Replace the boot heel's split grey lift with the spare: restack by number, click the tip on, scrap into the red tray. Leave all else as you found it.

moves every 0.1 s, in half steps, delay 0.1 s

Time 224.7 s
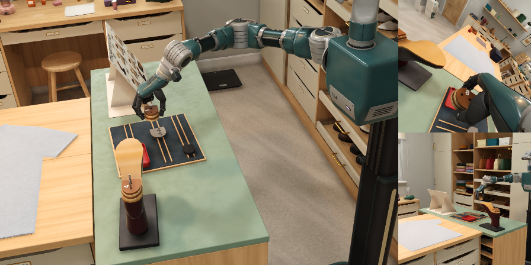C534 R447724606499600499401499484046t515516624i523577625m507577625r490542556l478541551e525686674

R491480389502502499500
R490492384
R489498382500502500500
R490500384
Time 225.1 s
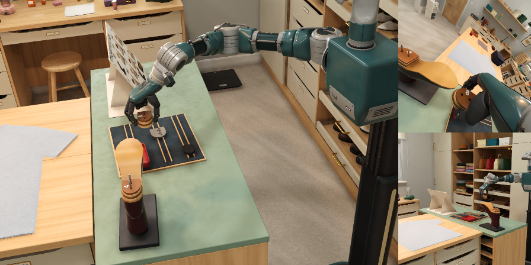C534 R444718581500600500401500486046t515516624i523577625m507577625r490542556l478541551e512684652

R490500384
R490500384e478494394
R490498384e483488388
R490498384499502503500e490488384
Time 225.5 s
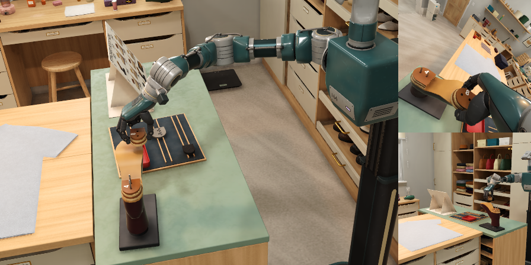C534 R441719560500600500401500486046t515516624i523577625m507577625r490542556l478541551e507684635

R491502386e499492383
R491502393e506490384
R493508415
R498524450
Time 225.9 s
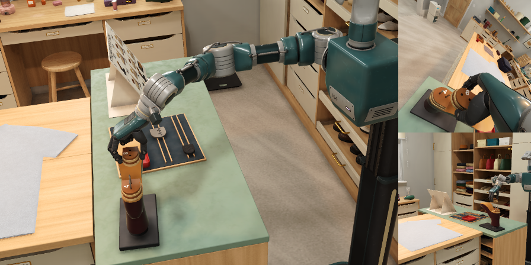C534 R438719534500600500401500487046t515516624i523577625m507577625r490542556l478541551e507681607

R499532479
R502530496
R503520501
hold
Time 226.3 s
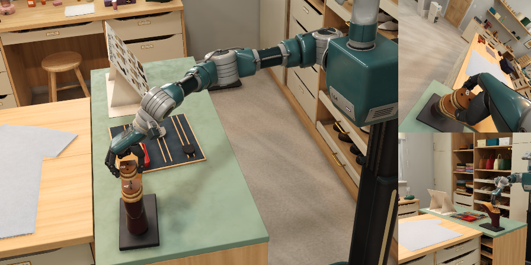C534 R438725530499600500401499487046t515516624i523577625m507577625r490542556l478541551e508684605

R503500498
hold
hold
hold
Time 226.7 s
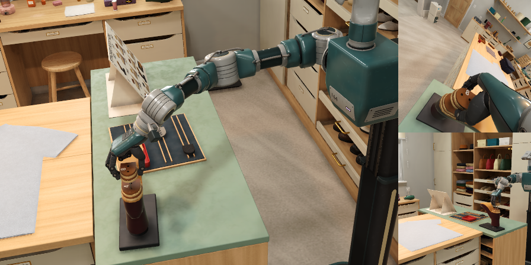C534 R438726530499600500401499487046t515516624i523577625m507577625r490542556l478541551e508684605

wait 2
R504504500
R503508501
R503512501
R503510501
R504506500m499493499r500501500
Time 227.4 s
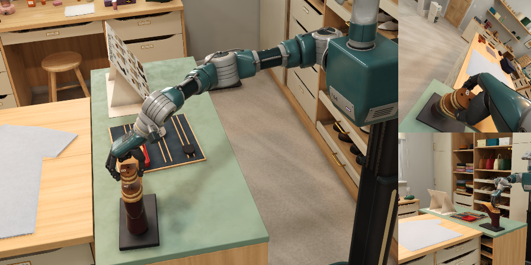C534 R438728530499600499401499487046t515516624i523577625m507577625r490542556l478541551e508685605

hold
hold
hold
hold
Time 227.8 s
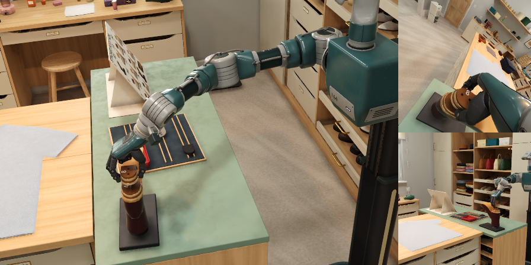C534 R438729530499600500401499487046t515516624i523577625m506577625r490543556l478541551e508685605

R503508498
R503516498
R503526498
R502528499
R504526500
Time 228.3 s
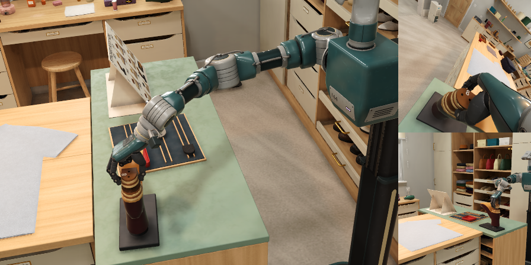C534 R438732530499600500401499487046t515516624i523577625m506577625r490543556l478541551e508688605

R504516500
R503506501
hold
hold
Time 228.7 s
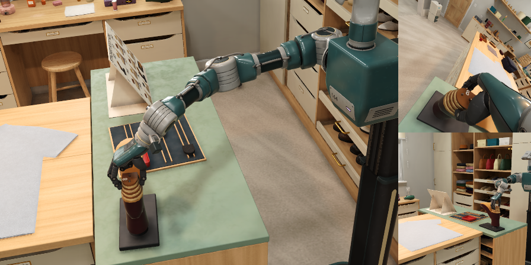C534 R438735530499600499401499487046t516516624i523577625m506577625r490543556l478541551e509689605

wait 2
Rt500508499i500496499m500497499
R503502498t500501500i500500501m500499500
Rt500499500i500501500m500501500
Rt500499500i500502500m500502500
Rt500498500i500502500m500503500
R504498500t500498500i500503500m500503500
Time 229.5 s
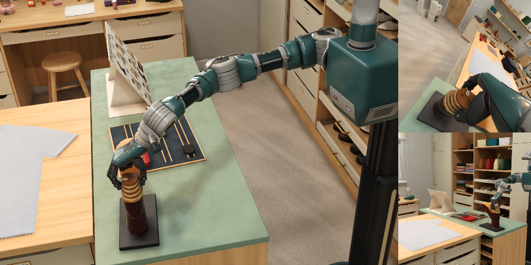C534 R438735530499600499401499487050t515513624i523578625m506578625r490543556l478541551e509689604

R503490501t500495500i500505500m500505500r500499502l500500502
R503480501r500498506l500499503
R504462500t500498500i500503500r500499505l501498506
R507446500l500499504
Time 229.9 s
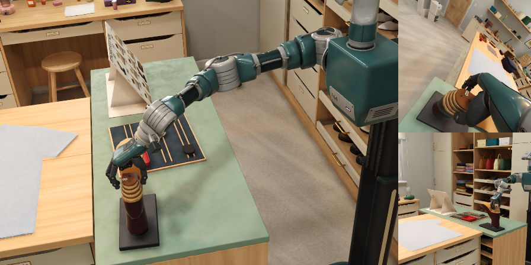C534 R438733530499600500401499487060t515509624i523583626m506584625r490541560l478540553e508687605

R511430514r500500502l500500503e494462518
R517428536r500500502l500500502
R528448569r500500502
R538480594r500500502l501500502
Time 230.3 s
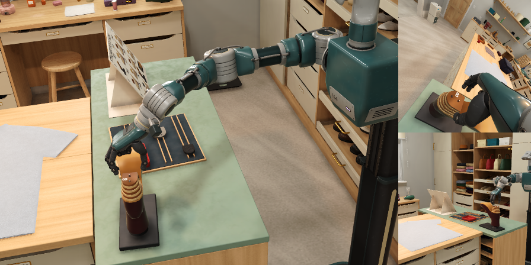C534 R440720535499600499401499487060t515509624i523584626m506584625r490541563l478540558e507681614

R541498606
R542500608501498497500r500499501
R543498605r500499501l500499501
R545498604e524502612
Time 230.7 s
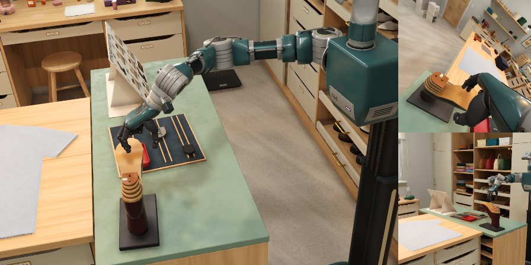C534 R447718557499600499401499487060t515509624i523584626m506584625r490541565l479540559e508684639

R545500604502498499500r500500501
R543500605
R541506606
R540516604
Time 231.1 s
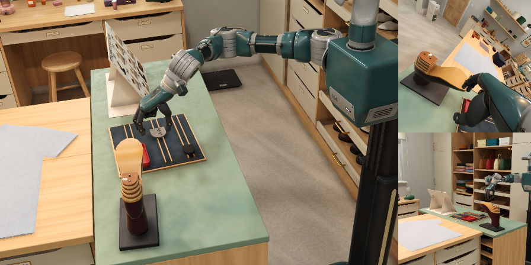C534 R455718576499600500401499486060t515509624i523584626m506584625r490540566l478539560e513684655

R538538596500496500500
R533558585
R530576576502494499500e561512573
R528582569501494497500e560508564
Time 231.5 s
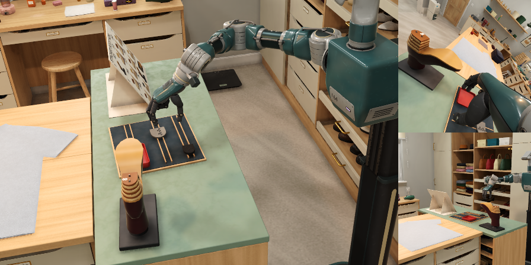C534 R462725596499600499401499484060t515509624i523584626m506584625r490540566l478539560e525687675

R527586568499494498500e558502556
R527586568500496500500e557506552
R526586569500496500500e557506547
R527586568500494500500e553500540
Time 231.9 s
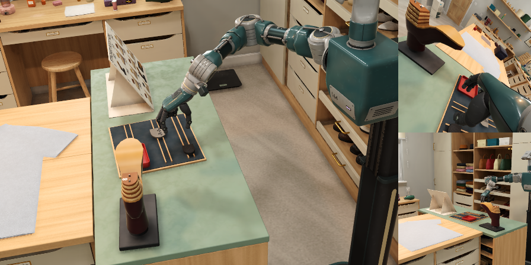C534 R468745613500600499402499480060t515509624i523584626m506584625r490540566l478539560e540689689

R526586569500494500500e547492535
R526584566501496502500
R523580556501496502500
R517574543
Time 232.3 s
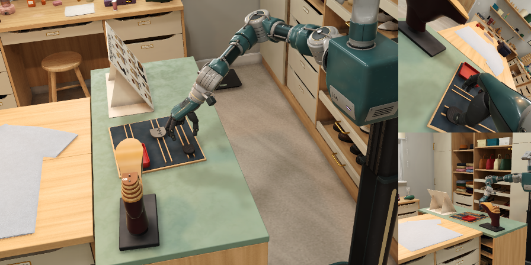C534 R472761625500600500403499476060t515509624i523584626m506584625r490540566l478539560e547688694

R509556523500498500500
R505538509
R503516498
R503504498
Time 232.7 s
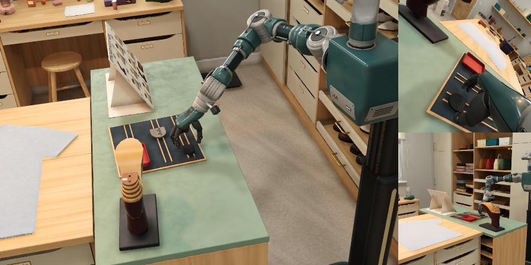C534 R475774631500600500403500475060t515509624i523584626m506584625r490540566l478539560e549689695

hold
hold
R502498499
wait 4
R502510499t500503500i500498500m500497500
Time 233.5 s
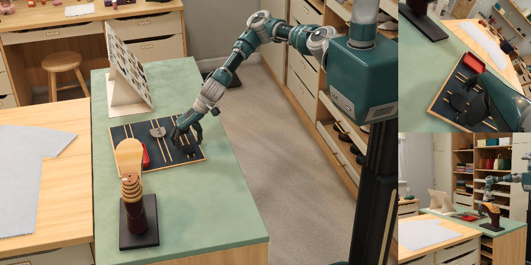C534 R475774631500600500403500475060t515509624i523584626m506584625r490540566l478539560e549689695

R501522497500502500500t500504500i500499500m500498500l500500499
R501526497t500509500i500497500m500496500r500500498l500501498
R502522499t500501500i500499500m500499500r500499500l501500500
R503512501t500506500i500496500m500496500r500500499l501500500
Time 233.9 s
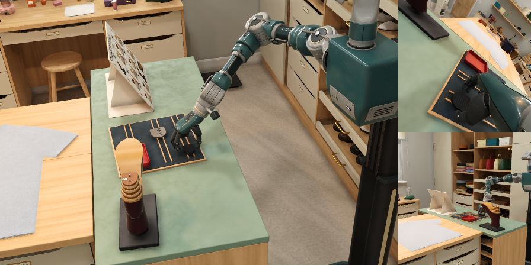C534 R474778631500600500403500475051t515515624i523582626m506581625r490540565l478539559e547691694

Rt500498500i500499500m501500500r500500501l500500501
R503498498
Rm500502500
Rt500498500
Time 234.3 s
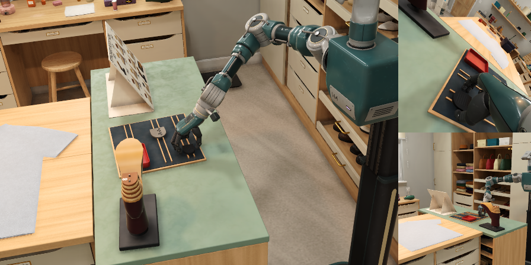C534 R474779631500600500403500476051t515514624i523580626m507580625r490540566l478539560e547692693

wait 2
Rt500505500i500495500m500495500
hold
Rt500505500i500495500m500495500
Rt500504500i500495500m500495500
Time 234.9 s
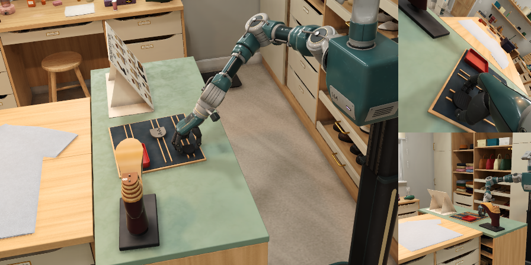C534 R474779631500600500403500476044t515517624i523576626m506576625r490540566l478539560e547692693

Rt500504500i500494500m500495500
Rt500504500i500494500m500495500
Rt500504499i500498499m500498499
Rt501513498i500496499m500496498r500500498l501500498
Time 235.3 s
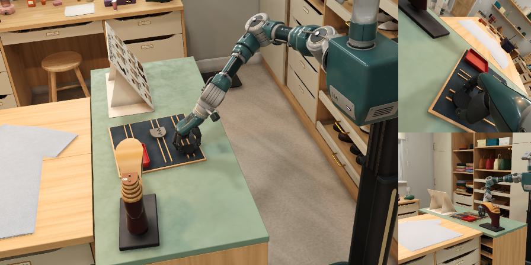C534 R474779631500600500403500476039t515518625i524572626m506572626r490540566l478539560e547692693

Rt501520496i499492498m500493497r500500497
Rt501520495i499491498m500491497r500500497l501500497
Rt501521495i499489497m500489497r500500497
Rr500500497l501500497
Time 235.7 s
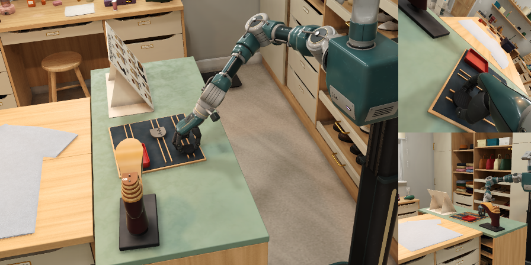C534 R474779631500600500403500476037t515521624i524572625m506572625r490540563l479539557e547692693

Rr500500497
Rt502520495i499489498r500500497l500500498
Rr500500497l500500498
R502492499
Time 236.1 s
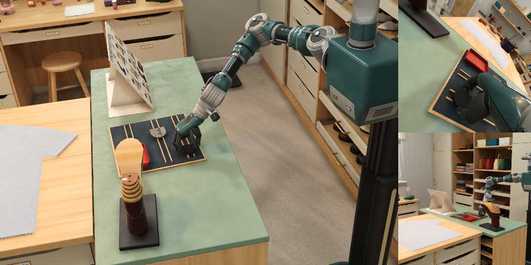C534 R474779631500600500403500476037t515520624i524572625m507572625r490540559l479539554e547692693

R503482498r500501498l500501498
R502462496
R502438496
R498418482r499501499l500501499
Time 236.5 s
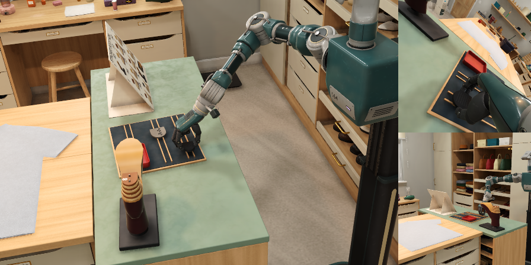C534 R474772631500600500403499476037t515520624i524572625m507572625r491541557l479540552e549689695

R491410459500502500500
R484410439500504500500
R479412431500506500500t502521495r500502499l500501500
R478414429
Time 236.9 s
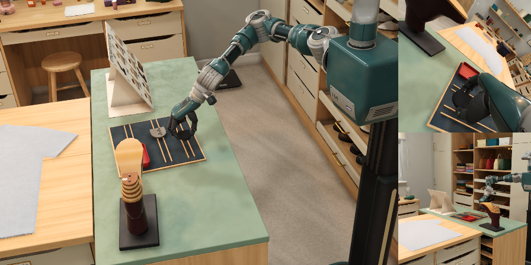C534 R471754621499600500402499478036t515520624i524572625m507572625r490542556l478541551e544689692

R480414428500504500500e448496461
R481414430500506500500
R481414430500506500500
R480416428500504500500
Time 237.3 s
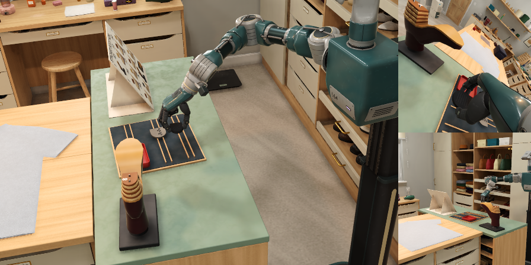C534 R466738608499600499402499482036t516520624i524572625m507572625r490543556l478542551e536688686

R480416428500504500500
R476424423500504500500
R473436413500504500500
R469456404
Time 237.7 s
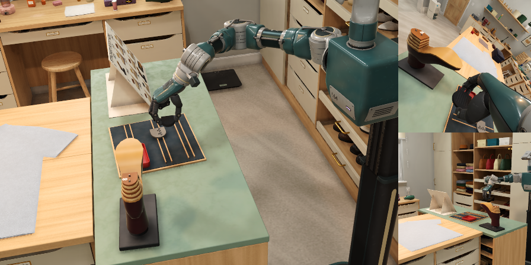C534 R461723593500600499401500485036t516520624i524572625m507572625r490543556l478542551e524686674

R468476398500502500500e446490404
R466492394501502502500e453494400
R466498394501502502500e460498396
R466500394e468496398
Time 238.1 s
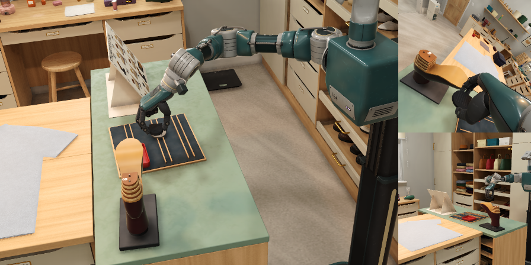C534 R453718572500600500401500486036t516520624i524572625m507572625r490543556l478542551e513685654

R466500394
R466500394
R465500393
R464500395499502503500
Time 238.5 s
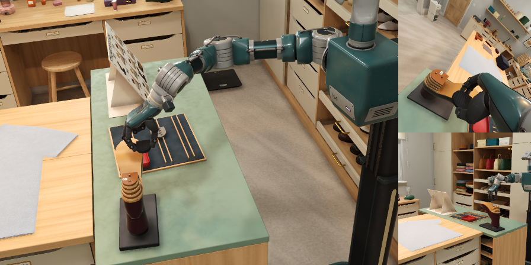C534 R444719547500600500401500486036t516520624i524572625m507572625r490543556l478542551e506683625

R466500399
R474508420
R485524448
R491532477
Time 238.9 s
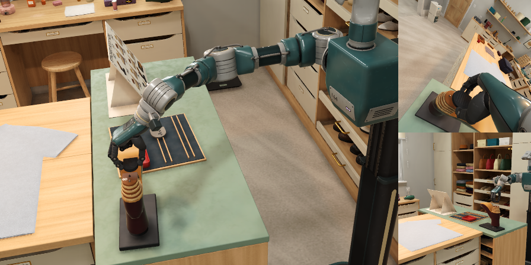C534 R439721530500600500401500487036t516520624i524572625m507572625r490543556l478542551e508682605

R499530494498500501500
R502518499
hold
hold
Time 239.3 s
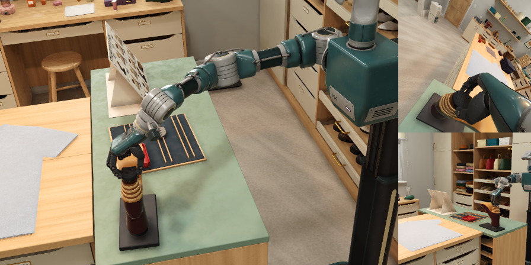C534 R438725530500600500401499487036t516520624i524572625m507572625r490543556l478542551e508684604

hold
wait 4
R503504501t504531490i497484496m499485495
R501510502t505540485i497479494m499481493
R501514502
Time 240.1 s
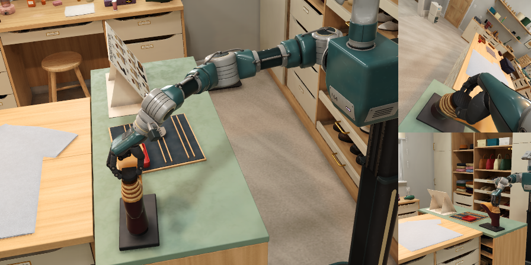C534 R438726530499600500401499487036t516520624i524572625m506572625r490543556l478542551e508685604

R503510501t504540484i498478493m499481493e501500497
R504506500
hold
hold
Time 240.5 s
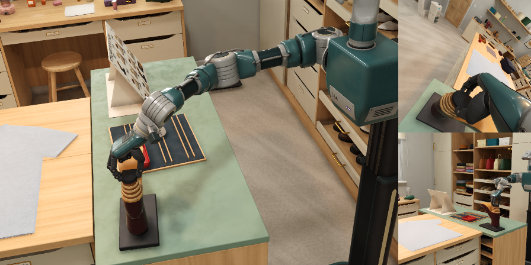C534 R438728530499600499401499487035t517521624i524572625m505571625r490543556l478542551e508685605

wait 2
R503508498
R503514498t503540484
R503520501
R503528501
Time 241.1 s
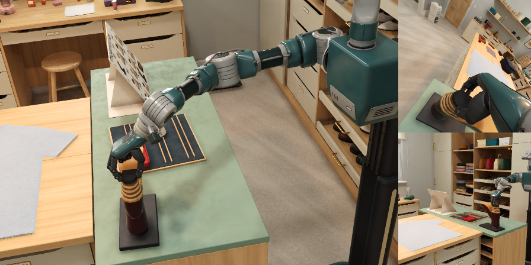C534 R438728530499600499401499487035t517521624i524571625m505571625r490543556l478542551e508685605

R502534499
R502538499
hold
R503536501
